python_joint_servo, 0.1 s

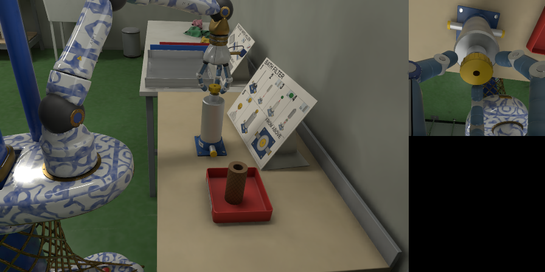R joints -54 31 -45 82 22 75 122, 514 202 251, 1 0 -100, -41 -91 0, 54, tips 0 -36 146, 30 17 146, -30 18 146. Torso joints 564. Base. Camera 271 -787 691, 18 82 -54, 98 -18 6
arm.servo_j([-0.950, 0.544, -0.791, 1.436, 0.387, 1.317, 2.131])
arm.gripper.move(0.054)
arm.move_thumb(0.000, -0.036, 0.146)
arm.move_index(0.030, 0.017, 0.146)
arm.move_middle(-0.030, 0.018, 0.146)
torso.move(0.564)
base.move(0.000, 0.000, 0.000)

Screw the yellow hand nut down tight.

arm.servo_j([-0.900, 0.518, -0.709, 1.440, 0.341, 1.303, 1.665])
arm.gripper.move(0.057)
arm.move_thumb(0.000, -0.037, 0.146)
arm.move_index(0.031, 0.018, 0.146)
arm.move_middle(-0.032, 0.019, 0.146)
